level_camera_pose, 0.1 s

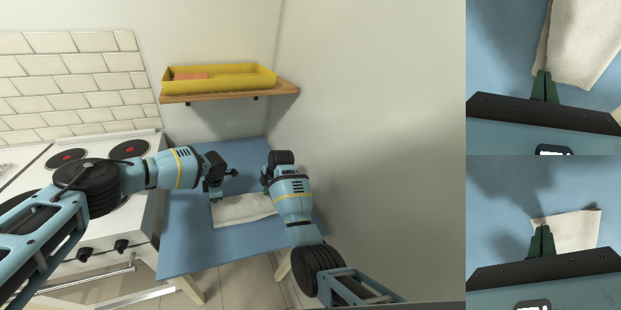R 147 569 421, -9 99 8, 23 10 -97, 2. L -78 571 382, -7 100 0, 22 1 -97, 2. Base. Head -3 40. Camera 1401, 0 64 76, 100 0 0
R537642355491599508523510403002 L481643346493600500522501403002 B500500500 E500500

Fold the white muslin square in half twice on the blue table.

R537643356491599507524509403000 L480643346493600499522501403000
